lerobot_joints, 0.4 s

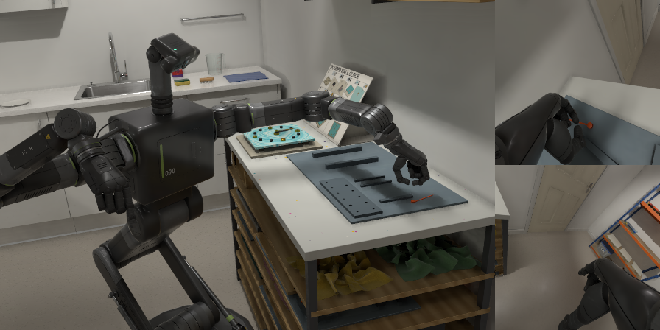R joints 130 91 -82 135 93 -92 44, 340 -338 186, 0 1 -100, 100 0 0, 65, tips 15 -9 124, 15 99 126, 7 44 74, -10 40 66, -21 39 60. L joints 103 58 -92 79 64 -69 52, 625 436 59, 0 0 -100, -89 -45 0, 0, tips 18 -37 106, 19 -56 107, 6 -44 74, -10 -40 66, -21 -39 59. Torso joints 207. Base. Camera 1243 -765 645, -69 63 -36, 69 72 -7
{"right_j1.pos": 129.5, "right_j2.pos": 90.5, "right_j3.pos": -81.6, "right_j4.pos": 134.8, "right_j5.pos": 92.7, "right_j6.pos": -92.4, "right_j7.pos": 44.5, "right_grip.pos": 68, "right_thumb_x.pos": 15.4, "right_thumb_y.pos": -8.8, "right_thumb_z.pos": 124.1, "right_index_x.pos": 15.0, "right_index_y.pos": 98.5, "right_index_z.pos": 125.9, "right_middle_x.pos": 6.5, "right_middle_y.pos": 43.7, "right_middle_z.pos": 74.4, "right_ring_x.pos": -9.6, "right_ring_y.pos": 40.3, "right_ring_z.pos": 65.7, "right_little_x.pos": -21.4, "right_little_y.pos": 39.3, "right_little_z.pos": 59.6, "left_j1.pos": 102.6, "left_j2.pos": 58.3, "left_j3.pos": -91.7, "left_j4.pos": 79.0, "left_j5.pos": 63.9, "left_j6.pos": -68.7, "left_j7.pos": 51.8, "left_grip.pos": 0, "left_thumb_x.pos": 17.7, "left_thumb_y.pos": -37.0, "left_thumb_z.pos": 106.1, "left_index_x.pos": 18.7, "left_index_y.pos": -56.4, "left_index_z.pos": 107.3, "left_middle_x.pos": 6.5, "left_middle_y.pos": -43.8, "left_middle_z.pos": 73.8, "left_ring_x.pos": -10.0, "left_ring_y.pos": -40.0, "left_ring_z.pos": 65.9, "left_little_x.pos": -21.2, "left_little_y.pos": -38.9, "left_little_z.pos": 59.3, "t1.pos": 206.8, "forward.pos": 0.0, "left.pos": 0.0, "turn_left.pos": 0.0}

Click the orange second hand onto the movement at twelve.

{"right_j1.pos": 129.5, "right_j2.pos": 90.6, "right_j3.pos": -81.7, "right_j4.pos": 134.8, "right_j5.pos": 92.7, "right_j6.pos": -92.3, "right_j7.pos": 44.4, "right_grip.pos": 67, "right_thumb_x.pos": 15.3, "right_thumb_y.pos": -8.9, "right_thumb_z.pos": 124.3, "right_index_x.pos": 14.9, "right_index_y.pos": 102.5, "right_index_z.pos": 125.0, "right_middle_x.pos": 6.6, "right_middle_y.pos": 43.7, "right_middle_z.pos": 73.7, "right_ring_x.pos": -9.7, "right_ring_y.pos": 40.3, "right_ring_z.pos": 65.1, "right_little_x.pos": -21.2, "right_little_y.pos": 39.4, "right_little_z.pos": 59.6, "left_j1.pos": 100.3, "left_j2.pos": 56.0, "left_j3.pos": -94.4, "left_j4.pos": 76.5, "left_j5.pos": 61.4, "left_j6.pos": -65.6, "left_j7.pos": 57.3, "left_grip.pos": 0, "left_thumb_x.pos": 17.6, "left_thumb_y.pos": -36.4, "left_thumb_z.pos": 106.6, "left_index_x.pos": 18.4, "left_index_y.pos": -56.2, "left_index_z.pos": 107.3, "left_middle_x.pos": 6.4, "left_middle_y.pos": -43.8, "left_middle_z.pos": 73.9, "left_ring_x.pos": -10.1, "left_ring_y.pos": -40.1, "left_ring_z.pos": 66.1, "left_little_x.pos": -21.5, "left_little_y.pos": -39.5, "left_little_z.pos": 58.6, "t1.pos": 207.0, "forward.pos": 0.0, "left.pos": -0.1, "turn_left.pos": 0.0}
